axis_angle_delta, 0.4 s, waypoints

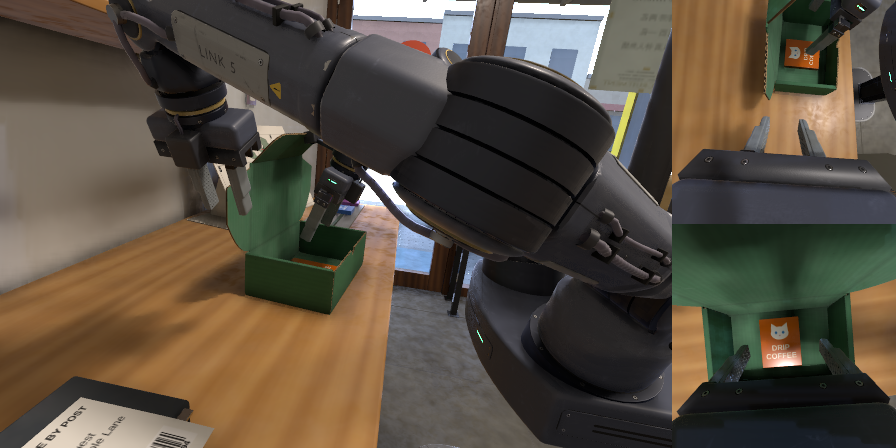R 491 -11 925, 36 -4 -93, -12 -99 0, 100. L 569 209 1010, -5 -44 -90, -99 11 0, 40. Base. Camera 355 634 1125, 15 -95 -28, -98 -18 9

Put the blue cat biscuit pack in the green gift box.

right position: -2.9 -15.7 2.3; rotation: -0.55 0.49 -0.68 0.1
left position: 0.0 -0.1 0.0; rotation: 1.00 -0.02 0.02 0.1
base: 0.0 0.0 0.0
